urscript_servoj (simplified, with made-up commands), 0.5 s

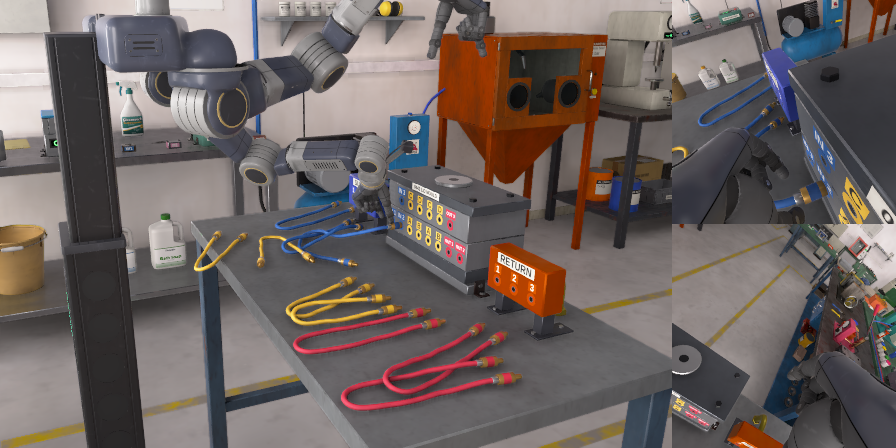R joints -28 103 41 69 -58 -109 -28, 579 -193 1371, 0 0 -100, 100 0 0, 72, tips 15 -12 123, 15 106 124, 6 43 74, -10 40 66, -21 39 60. L joints 0 49 -55 65 -2 -108 139, 585 102 954, 41 -2 -91, 1 -100 3, 19, tips 15 -23 125, 15 -71 125, 6 -43 74, -10 -41 66, -21 -39 59. Torso joints 678. Base. Camera -166 -1304 1445, 38 87 -31, 92 -40 0
right: servoj([-0.4904, 1.7938, 0.7196, 1.1970, -1.0189, -1.9046, -0.4935])
right: rq_move(64)
right: set_thumb([0.015, -0.012, 0.123])
right: set_index([0.015, 0.106, 0.124])
right: set_middle([0.006, 0.043, 0.074])
right: set_ring([-0.010, 0.040, 0.066])
right: set_little([-0.021, 0.039, 0.060])
left: servoj([-0.0053, 0.8564, -0.9685, 1.1350, -0.0421, -1.8871, 2.4228])
left: rq_move(204)
left: set_thumb([0.015, -0.023, 0.125])
left: set_index([0.015, -0.071, 0.125])
left: set_middle([0.006, -0.043, 0.074])
left: set_ring([-0.010, -0.041, 0.066])
left: set_little([-0.021, -0.039, 0.059])
set_torso([0.678])
set_base([0.000, 0.000, 0.0000])

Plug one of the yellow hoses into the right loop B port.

right: servoj([-0.4899, 1.7919, 0.7207, 1.1980, -1.0181, -1.9032, -0.4942])
right: rq_move(65)
right: set_index([0.016, 0.106, 0.124])
left: servoj([0.6954, 0.4830, -1.0552, 1.8090, -0.0240, -1.6498, 1.7136])
left: rq_move(205)
left: set_thumb([0.015, -0.023, 0.124])
left: set_index([0.015, -0.071, 0.126])
left: set_middle([0.006, -0.044, 0.074])
left: set_little([-0.021, -0.039, 0.060])
set_base([0.000, 0.000, -0.0005])
